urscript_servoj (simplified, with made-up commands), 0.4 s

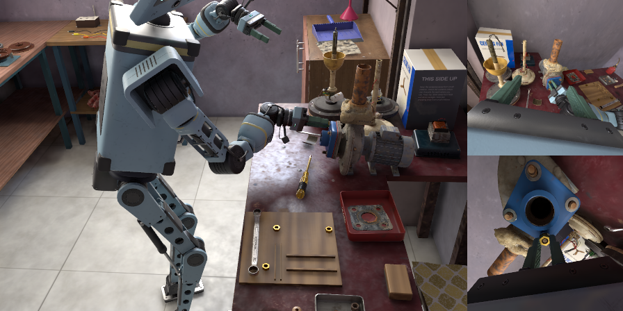R joints 44 -3 -47 78 -60 -72 24, 610 -72 904, 91 -38 -16, 10 58 -81, 18. L joints 65 55 -28 130 -110 57 14, 491 167 1180, 64 -67 -39, -72 -69 0, 90. Torso joints 472. Base. Camera -49 -1456 1773, 18 82 -55, 97 -25 -6
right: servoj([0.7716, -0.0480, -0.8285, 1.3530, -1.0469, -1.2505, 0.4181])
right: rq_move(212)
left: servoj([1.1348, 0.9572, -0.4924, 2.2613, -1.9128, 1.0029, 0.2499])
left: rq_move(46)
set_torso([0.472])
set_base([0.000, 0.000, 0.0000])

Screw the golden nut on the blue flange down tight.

right: servoj([0.7839, -0.0347, -0.8533, 1.3518, -1.0301, -1.2706, 0.2410])
right: rq_move(178)
